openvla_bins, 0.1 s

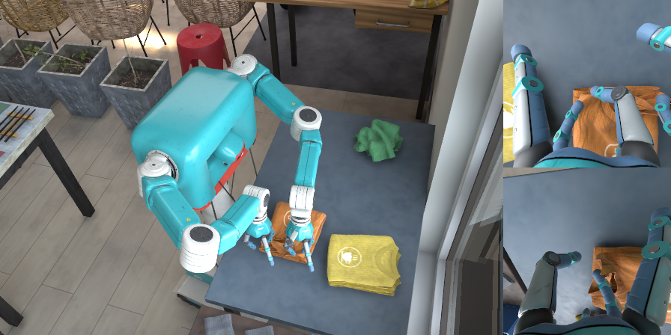R 27 250 1543, 7 75 66, 92 -30 24, 28, tips 0 -20 123, 96 0 108, 0 21 123, -96 0 108. L 149 268 1506, 1 84 54, -94 19 -29, 20, tips 0 16 123, 91 0 113, 0 -17 123, -92 0 112. Base. Camera 1369, -12 -66 -74

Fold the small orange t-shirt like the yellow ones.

128 124 128 133 129 126 57 128 128 128 128 128 128 128 128 128 128 128 128 129 124 128 132 129 126 58 128 128 128 127 128 130 128 128 128 128 128 128 128 128 128
